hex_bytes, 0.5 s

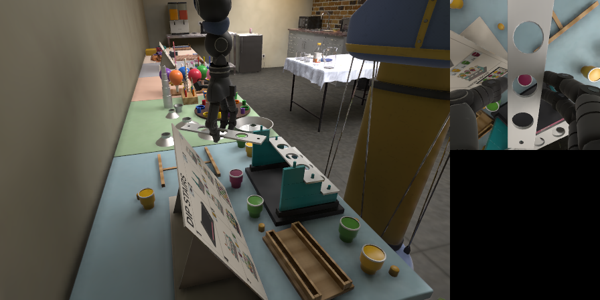R -20 337 755, 0 100 1, 43 -1 90, 49, tips 0 -36 176, 15 35 178, -15 35 178. Base. Camera 543, -1 47 88, 100 3 0

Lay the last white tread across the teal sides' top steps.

4B38737208027FEC4DC66800800800800800800800800800800800800
